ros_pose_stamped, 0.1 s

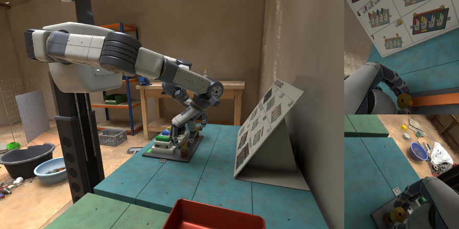R 516 -87 860, 0 0 -100, -87 -50 0, 22, tips 15 28 125, 24 63 126, 6 65 125, -10 40 66, -21 39 59. L 512 111 860, -1 0 -100, -90 -43 1, 23, tips 15 -26 125, 24 -63 126, 6 -66 125, -10 -40 66, -21 -39 59. Base. Camera 734 -684 1138, -38 89 -25, 92 38 -5
right_pose: {position: {x: 0.5161, y: -0.0872, z: 0.8595}, orientation: {x: -0.866, y: 0.500, z: 0.002, w: 0.000}}
right_gripper: {position: 0.0216}
right_thumb: {thumb_x: 0.0146, thumb_y: 0.0278, thumb_z: 0.1246}
right_index: {index_x: 0.0243, index_y: 0.0635, index_z: 0.1259}
right_middle: {middle_x: 0.0065, middle_y: 0.0652, middle_z: 0.1255}
right_ring: {ring_x: -0.0097, ring_y: 0.0399, ring_z: 0.0660}
right_little: {little_x: -0.0214, little_y: 0.0388, little_z: 0.0595}
left_pose: {position: {x: 0.5116, y: 0.1108, z: 0.8603}, orientation: {x: 0.846, y: -0.533, z: -0.002, w: 0.003}}
left_gripper: {position: 0.0235}
left_thumb: {thumb_x: 0.0152, thumb_y: -0.0264, thumb_z: 0.1246}
left_index: {index_x: 0.0238, index_y: -0.0633, index_z: 0.1262}
left_middle: {middle_x: 0.0061, middle_y: -0.0665, middle_z: 0.1251}
left_ring: {ring_x: -0.0098, ring_y: -0.0401, ring_z: 0.0659}
left_little: {little_x: -0.0212, little_y: -0.0391, little_z: 0.0593}
base: {forward: 0.0000, left: 0.0000, turn_left: 0.000}

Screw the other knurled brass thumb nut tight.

right_pose: {position: {x: 0.5164, y: -0.0869, z: 0.8598}, orientation: {x: -0.737, y: 0.675, z: 0.002, w: 0.001}}
right_gripper: {position: 0.0048}
right_thumb: {thumb_x: 0.0176, thumb_y: 0.0488, thumb_z: 0.1186}
right_index: {index_x: 0.0223, index_y: 0.0525, index_z: 0.1230}
right_middle: {middle_x: 0.0055, middle_y: 0.0572, middle_z: 0.1225}
right_ring: {ring_x: -0.0097, ring_y: 0.0399, ring_z: 0.0631}
right_little: {little_x: -0.0204, little_y: 0.0388, little_z: 0.0566}
left_pose: {position: {x: 0.5112, y: 0.1118, z: 0.8603}, orientation: {x: 0.716, y: -0.698, z: -0.002, w: 0.002}}
left_gripper: {position: 0.0063}
left_thumb: {thumb_x: 0.0162, thumb_y: -0.0404, thumb_z: 0.1206}
left_index: {index_x: 0.0228, index_y: -0.0603, index_z: 0.1242}
left_middle: {middle_x: 0.0061, middle_y: -0.0595, middle_z: 0.1230}
left_ring: {ring_x: -0.0098, ring_y: -0.0401, ring_z: 0.0639}
left_little: {little_x: -0.0212, little_y: -0.0391, little_z: 0.0573}
base: {forward: 0.0000, left: -0.0001, turn_left: 0.000}
